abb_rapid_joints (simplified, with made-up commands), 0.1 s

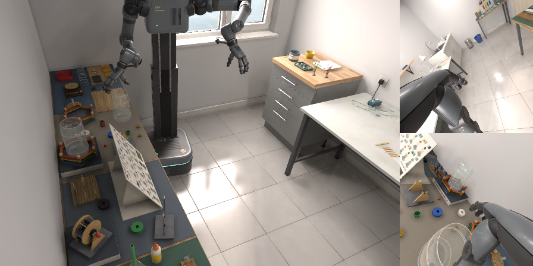R joints -30 13 -10 124 -25 -76 65, 359 -366 238, 0 -1 -100, 57 -82 1, 96, tips 17 -33 110, 31 126 111, 6 126 112, -20 125 110. L joints 50 91 -55 111 -122 67 -108, 544 340 420, 0 1 -100, -87 -50 0, 96, tips 17 13 122, 29 -106 123, 6 -107 125, -18 -107 121. Torso joints 922. Base. Camera 2043 -312 1143, -76 23 -61, 25 97 6
T_ROB_R: MoveAbsJ [-30.1,13.4,-10.0,124.4,-24.9,-76.3,65.5], v10, fine, tool0;
T_ROB_R: g_MoveTo 96.0;
T_ROB_R: Set_thumb [16.9,-33.2,110.3];
T_ROB_R: Set_index [31.3,125.5,110.8];
T_ROB_R: Set_middle [5.6,125.6,112.4];
T_ROB_R: Set_ring [-19.8,124.6,109.5];
T_ROB_L: MoveAbsJ [50.2,91.0,-54.8,110.6,-122.0,66.7,-107.8], v10, fine, tool0;
T_ROB_L: g_MoveTo 96.0;
T_ROB_L: Set_thumb [16.9,12.6,122.0];
T_ROB_L: Set_index [29.1,-106.0,123.5];
T_ROB_L: Set_middle [5.6,-106.9,124.6];
T_ROB_L: Set_ring [-18.0,-107.0,121.0];
Set_torso [921.9];
Set_base [0.0,0.0,0.0];

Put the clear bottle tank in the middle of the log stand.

T_ROB_R: MoveAbsJ [-30.6,12.9,-10.5,122.5,-25.6,-74.6,66.4], v80, fine, tool0;
T_ROB_R: Set_thumb [16.9,-21.2,117.3];
T_ROB_R: Set_index [29.3,111.5,120.8];
T_ROB_R: Set_middle [5.6,113.6,121.4];
T_ROB_R: Set_ring [-18.8,112.6,118.5];
